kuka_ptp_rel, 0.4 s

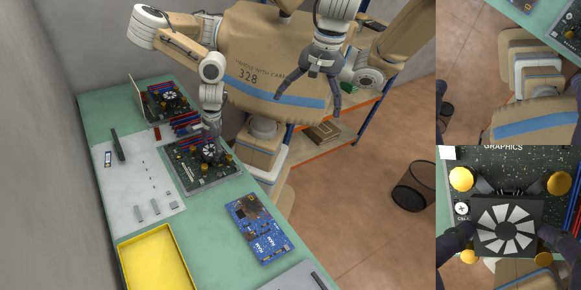R joints 112 7 -109 119 -66 10 -35, 297 -102 79, 0 0 -100, -57 -82 0, 63, tips 0 -42 145, 0 37 146. L joints 161 17 -111 108 -70 62 -90, 279 154 352, 0 0 -100, 0 -100 0, 126, tips 0 75 146, 0 -74 147. Torso joints 458. Base. Camera 846 180 719, -64 -30 -71, -45 89 3

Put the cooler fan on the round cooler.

R: PTP_REL {A1 -0.45, A2 0.88, A3 -0.31, A4 0.56, A5 0.38, A6 -0.42, A7 -0.87}
R: GRIP(47.3)
